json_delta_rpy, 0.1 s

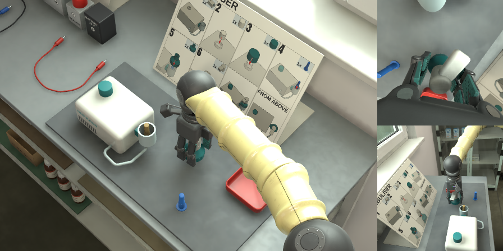R 753 36 65, -1 0 -100, 100 3 -1, 52. Camera 82 -449 1366, 45 34 -82, 61 -79 1

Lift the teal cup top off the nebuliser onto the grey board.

{"arm": {"position": {"x": -0.5, "y": 0.2, "z": -8.5}, "rotation": {"roll": 0.0, "pitch": 0.1, "yaw": -1.9}, "grip": 0.38}}
